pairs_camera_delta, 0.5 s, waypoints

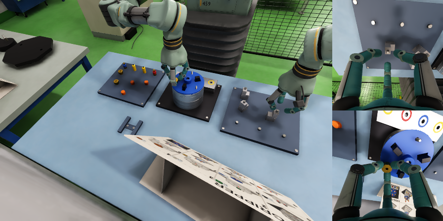R 36 -121 676, 10 60 79, 78 45 -44, 19, tips 0 -19 145, 14 8 145, -15 8 145. L 396 -17 601, 10 60 79, -98 18 -2, 31, tips 0 24 146, 21 -12 146, -20 -12 146. Base. Camera 590, -10 -60 -79

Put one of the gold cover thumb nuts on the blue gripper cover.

R: position x=-1 y=+0 z=+1 rotation rx=+1.9 ry=+11.0 rz=+14.7 grip=-15 thumb thumb_x=+0 thumb_y=+11 thumb_z=-5 index index_x=-13 index_y=-8 index_z=-7 middle middle_x=+11 middle_y=-10 middle_z=-6 | L: position x=+0 y=+0 z=+0 grip=+1 thumb thumb_x=+0 thumb_y=+0 thumb_z=+0 index index_x=-1 index_y=+0 index_z=+0 middle middle_x=+0 middle_y=+0 middle_z=+0 | base forward=+0 left=+0 turn_left=+0.0
